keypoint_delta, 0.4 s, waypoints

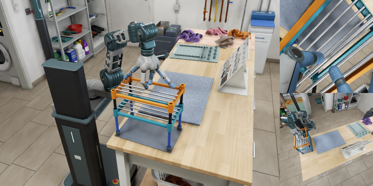R 16 618 1025, 0 100 0, -43 0 -90, 19, tips 0 -19 157, 124 0 138, 0 19 158, -123 0 139. Base. Camera 1812, -2 55 84, 100 4 0

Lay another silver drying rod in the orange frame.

R505496514494500488507500511t500506497i498500502m500489495r501500501 B500500500
